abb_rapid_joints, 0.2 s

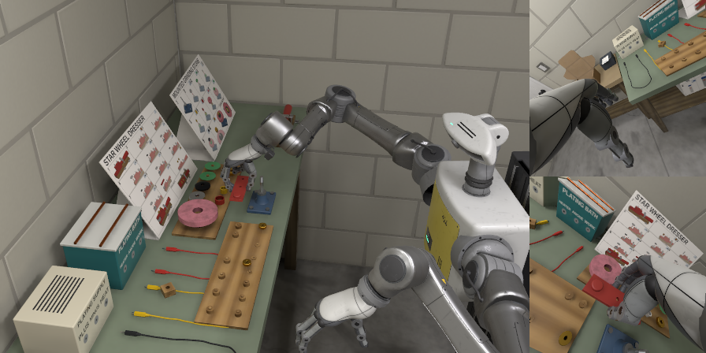R joints 83 72 -68 119 66 -82 77, 665 -260 138, 0 0 -100, 99 -17 0, 34, tips 14 25 134, 26 75 136, 7 75 135, -11 47 60. L joints 18 89 21 138 89 -94 52, 461 402 201, 0 0 -100, -100 0 0, 104, tips 9 10 133, 25 -112 135, 7 -113 135, -11 -113 131. Torso joints 614. Base. Camera 610 1180 1083, -1 -85 -53, -100 2 0
T_ROB_R: MoveAbsJ [83.4,72.0,-67.9,118.5,66.1,-81.6,77.2], vmax, fine, tool0;
T_ROB_R: g_MoveTo 34.2;
T_ROB_R: Set_thumb [14.3,24.7,134.0];
T_ROB_R: Set_index [25.6,75.0,135.6];
T_ROB_R: Set_middle [6.5,75.2,135.1];
T_ROB_R: Set_ring [-10.7,47.0,60.0];
T_ROB_L: MoveAbsJ [18.1,89.1,21.3,137.6,89.0,-93.5,52.0], vmax, fine, tool0;
T_ROB_L: g_MoveTo 103.7;
T_ROB_L: Set_thumb [8.8,9.9,133.1];
T_ROB_L: Set_index [24.9,-112.5,134.8];
T_ROB_L: Set_middle [6.5,-112.5,135.3];
T_ROB_L: Set_ring [-11.4,-113.3,131.3];
Set_torso [614.4];
Set_base [0.0,0.0,0.0];

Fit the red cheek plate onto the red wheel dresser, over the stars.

T_ROB_R: MoveAbsJ [80.9,78.2,-66.2,117.7,68.1,-78.2,71.1], vmax, fine, tool0;
T_ROB_R: g_MoveTo 19.5;
T_ROB_R: Set_thumb [15.3,52.7,125.5];
T_ROB_R: Set_index [23.8,60.2,131.6];
T_ROB_R: Set_middle [6.0,61.0,130.1];
T_ROB_R: Set_ring [-10.7,46.4,60.4];
T_ROB_L: MoveAbsJ [18.1,89.1,21.3,137.6,88.9,-93.5,52.0], vmax, fine, tool0;
Set_base [0.0,0.1,0.0];
